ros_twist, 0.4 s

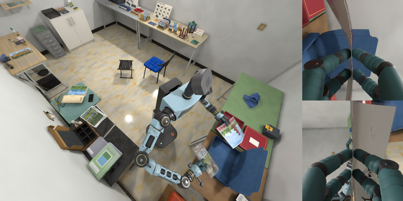R 467 -130 328, 11 97 -24, -2 -24 -97, 0, tips 18 -7 132, 19 8 133, -19 7 133, -19 -9 132. L 426 371 217, 100 0 -2, 2 0 100, 0, tips 19 6 133, 19 -9 132, -19 -9 132, -19 5 132. Base. Camera 224 -480 1224, -39 33 -86, 59 80 4

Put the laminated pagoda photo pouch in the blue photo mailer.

right_twist: {linear: {x: 0.001, y: 0.000, z: 0.000}, angular: {x: 0.00, y: 0.00, z: 0.00}}
right_gripper: {position: 0.000}
right_thumb: {thumb_x: 0.000, thumb_y: 0.000, thumb_z: 0.000}
right_index: {index_x: 0.000, index_y: 0.000, index_z: 0.000}
right_middle: {middle_x: 0.000, middle_y: 0.000, middle_z: 0.000}
right_ring: {ring_x: 0.000, ring_y: 0.000, ring_z: 0.000}
left_twist: {linear: {x: 0.001, y: 0.000, z: 0.000}, angular: {x: 0.00, y: 0.00, z: 0.00}}
left_gripper: {position: 0.000}
left_thumb: {thumb_x: 0.000, thumb_y: 0.000, thumb_z: 0.000}
left_index: {index_x: 0.000, index_y: 0.000, index_z: 0.000}
left_middle: {middle_x: 0.000, middle_y: 0.000, middle_z: 0.000}
left_ring: {ring_x: 0.000, ring_y: 0.000, ring_z: 0.000}
cmd_vel: {linear: {x: 0.023, y: 0.002}, angular: {z: 0.035}}
